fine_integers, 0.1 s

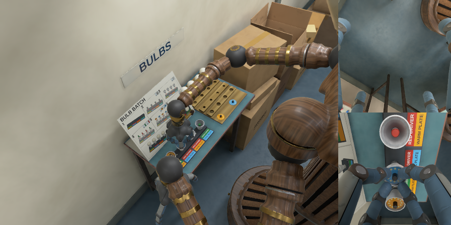R 554 259 99, 0 0 -100, -72 69 0, 25, tips 0 -22 179, 22 0 179, 0 22 179, -22 0 179. L 318 539 261, 0 0 -100, 0 -100 0, 195, tips 0 110 179, 110 0 179, 0 -110 179, -110 0 179. Base. Camera 52 723 1219, 48 -40 -78, -74 -66 -11
55449,25853,9865,-12333,28878,-3,2464,0,-2225,17857,2198,28,17859,-1,2198,17895,-2181,-13,17891,31815,53854,26138,31394,4,-36,19540,0,10975,17883,10984,0,17878,-1,-10981,17880,-10982,0,17879,0,0,0

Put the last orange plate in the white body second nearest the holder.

55262,23777,10569,-12321,28886,14,3923,0,-2970,17939,2935,27,17942,-1,2965,17897,-2918,-14,17890,31811,53821,26143,31408,4,-36,19540,0,10975,17883,10984,0,17878,-1,-10981,17880,-10982,0,17880,2,15,3
